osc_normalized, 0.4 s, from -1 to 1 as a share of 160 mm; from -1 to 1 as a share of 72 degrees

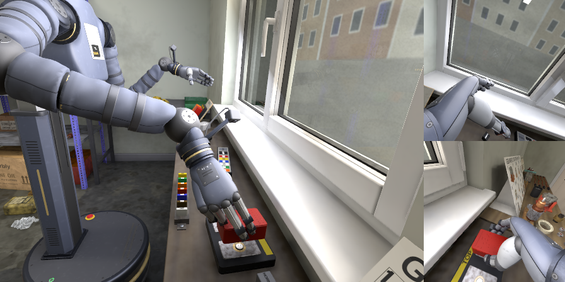R 553 -570 89, 46 5 -88, 11 -99 0, 47, tips 15 16 124, 24 78 125, 6 78 125, -10 42 56, -22 42 51. L 527 210 293, 45 -74 -50, -88 -46 -11, 96, tips 15 12 123, 21 -106 124, 4 -106 125, -13 -107 122, -28 -104 102. Camera 442 -927 376, 12 94 -32, 99 -11 5

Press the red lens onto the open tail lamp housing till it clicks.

[0.002, -0.017, -0.030, 0.001, 0.003, -0.008, 0.32, 0.000, 0.000, 0.000, 0.000, 0.000, 0.000, 0.000, 0.000, 0.000, 0.000, 0.000, 0.000, 0.000, 0.000, 0.000, 0.000, 0.000, 0.000, 0.000, 0.000, 0.000, -1.00, 0.000, 0.000, 0.000, 0.000, 0.000, 0.000, 0.000, 0.000, 0.000, 0.000, 0.000, 0.000, 0.000, 0.000, 0.000]
